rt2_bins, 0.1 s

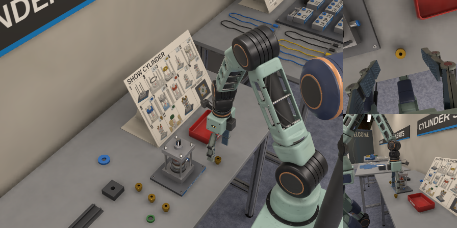R 362 -189 79, 0 -1 -100, -5 -100 1, 89. Camera -104 858 1289, 40 -62 -67, -85 -53 -1

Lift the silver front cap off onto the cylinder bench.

0 130 131 146 128 128 128 71
